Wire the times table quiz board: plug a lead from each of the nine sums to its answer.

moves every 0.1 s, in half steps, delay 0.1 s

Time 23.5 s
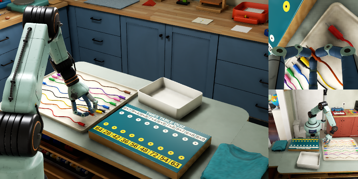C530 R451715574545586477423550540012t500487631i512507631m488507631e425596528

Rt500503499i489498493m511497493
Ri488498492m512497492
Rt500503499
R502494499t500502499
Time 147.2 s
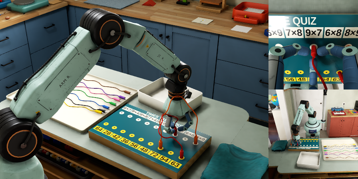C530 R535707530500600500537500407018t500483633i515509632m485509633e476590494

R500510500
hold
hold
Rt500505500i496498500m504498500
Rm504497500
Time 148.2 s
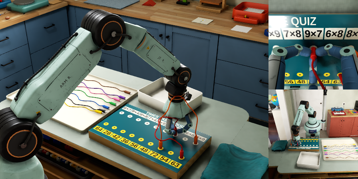C530 R535709530500600500537500407010t500486633i513507633m490505633e476591494

Rt500516489i480489483m518490483
Rm517490484
hold
Rt500514490
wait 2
R500498500
R500496500
R500494500
Rt500515489i480488482m518489482
Rt500516487i478487479m520488479
Rt500518485i476486476m522487476
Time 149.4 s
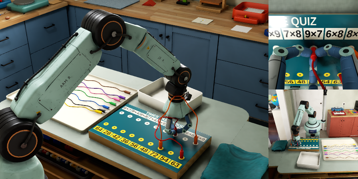C530 R535709530500600500537500407007t500489632i511507632m491505632e476591494

Ri475485475m523486475
hold
Rt500515489i480488482m519489482
R499498498t500505497i492495495m507496495
R497500499t500499500i501500500m499500500
R498502501t500497500i503502500m497502500
Rt500495500i504503500m496503500
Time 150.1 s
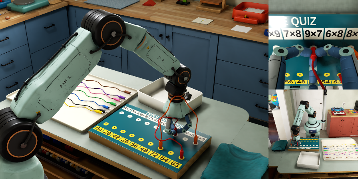C530 R535709530500600500537500407008t500488633i512507633m491505633e476591494

Rt500487499i511506499m488507499
Rt500489500m489506500
Rt500493500i506503500m492504500
hold
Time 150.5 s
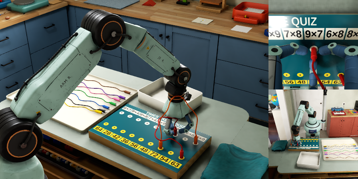C530 R535709530500600500537500407030t500477632i520512632m481511632e476591494

hold
R499498498
R499486498
R500472500
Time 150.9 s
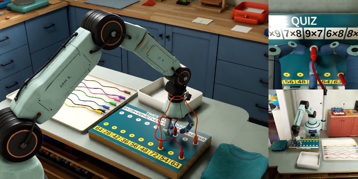C530 R535709530500600500537500407035t500475633i522513633m478512632e476591494

R500450500
R500430500
R500412500
R500400500
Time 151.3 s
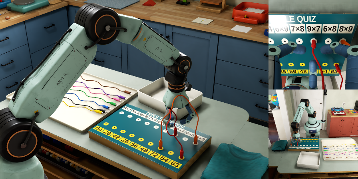C530 R535696530500600500537500407035t500475633i522513633m478512632e473586492

R500394500
R500394500
R501384502
R497380504497496499500t500507500i495497500m505497500
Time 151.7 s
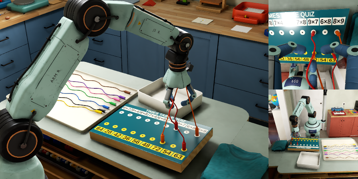C530 R535675530500600501537501407035t500475633i522513633m478512632e466579487

R488394511496484497500t500503499i497498499m503499499
R475400518495470496500t500510494i487493492m513493492
R461442528494450494500t500516490i479488484m521488484
R447474540493432492500t500501502i498499502m501499502
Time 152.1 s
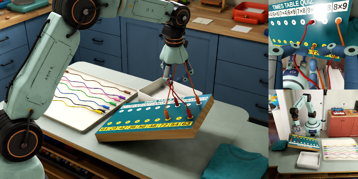C530 R532655533502600502552501415017t500483629i514508628m486508628e460573484

R434494551492418493500t500497505i503501507m497502507
R426498556491410491500t500495506i506504507m494505508
R423510555490408490500t500506497i492495495m508496496
R425518554489406488500t500515490i481489484m519489484
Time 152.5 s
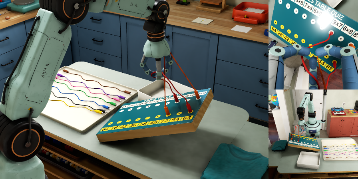C530 R518656544506600500593495463014t500484632i512507632m488507632e452569486

R427526555489406488500t500514490m518489485
R426536556486404487500t500507497i489495494m511494493
R427546553485404485500t500503500i493497498m507497497
R431554553485406490500t500494505i506504505m494504505
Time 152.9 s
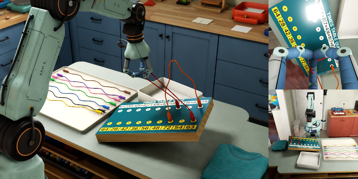C530 R503663555513599498594488533001t500492628i505503628m491509631e446569490

R425544554483406489500t500494504m496499501
R440534544484426491500m498501500
R470518521491464496500
hold
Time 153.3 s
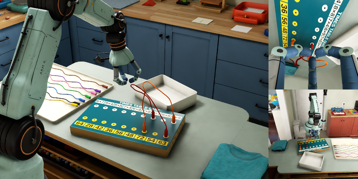C530 R490673566519598498557491582012t500487633i511506632m485507634e443571496

Rm502500499
hold
R500500500500500500500
hold
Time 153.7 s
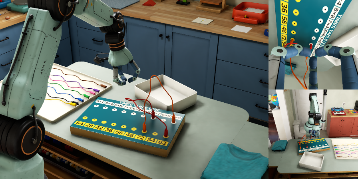C530 R490673566519598498556491582012t500486633i512507632m487507633e442571497

hold
R500500500
hold
hold
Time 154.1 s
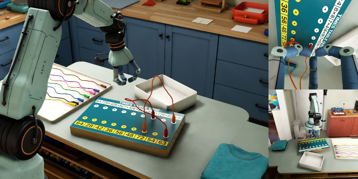C530 R490673566519598498556491582012t500486633i512507632m487507633e442571497

hold
hold
hold
hold
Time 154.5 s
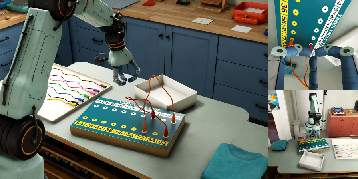C530 R490673566519598498556491582012t500486633i512507632m487507633e442571497

hold
hold
hold
hold
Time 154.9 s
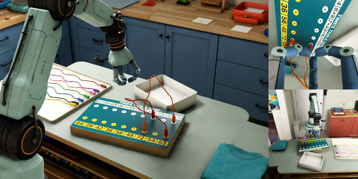C530 R490673566519598498556491582012t500486633i512507632m487507633e442571497

hold
hold
hold
R490500503499498503500t500493500i506504500m494503500
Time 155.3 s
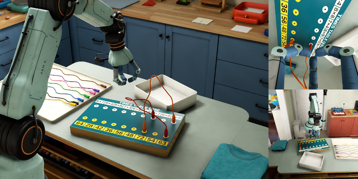C530 R490673566519598498556491582012t500486633i512507632m487507633e442571497

R480502504500494504500t500482500i517510501m484509501
R465504507500490509500t500480507i524514513m477513513
R451504510500488513500t500479512i518510512m482510512
R440508512500484516500i511506509m489507509
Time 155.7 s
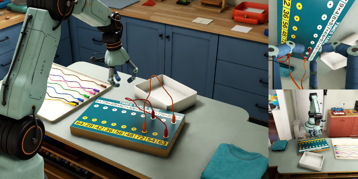C530 R484673567514599498552494585052t500468637i530518641m470517641e441571497

R434514513501482518500
R444526510501486515500i502501501m498501501
R460538506500490513500
R477552499500492509500t500499500
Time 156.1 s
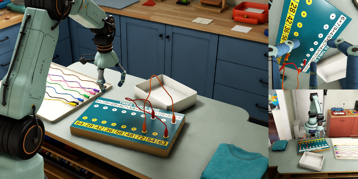C530 R471678569503600500542499591069t500458645i537521645m463522646e440571498

R491564496
R499570494
R502572492
R503562494
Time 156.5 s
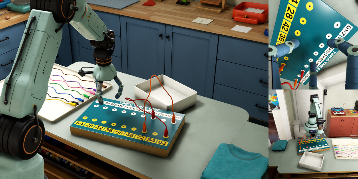C530 R469692568500600500540500592070t500457645i537521646m463521646e442575503

R503552494
R502538495
R501524497
hold
